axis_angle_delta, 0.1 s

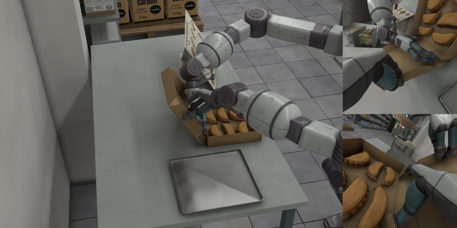R 831 -140 17, 2 18 -98, 12 98 18, 119, tips 22 -44 130, 30 160 130, 6 160 131. L 912 -18 184, 76 -6 -65, 6 100 -3, 0, tips 21 -48 153, 30 -66 154, 6 -67 154. Base. Camera 1154 1310 1195, -11 -79 -60, -98 17 -5

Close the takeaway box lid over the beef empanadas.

right position: -0.9 0.0 3.8; rotation: -0.91 0.11 0.39 2.7; thumb: -0.1 0.3 0.2; index: 0.0 -0.2 0.2; middle: -0.1 -0.1 0.2
left position: -0.2 0.0 -0.1; rotation: -0.14 0.69 0.71 0.7; gripper: 0.0; thumb: 0.4 -2.9 -1.3; index: -0.1 1.8 -0.8; middle: 0.1 0.9 -0.4
base: 0.0 0.0 0.0
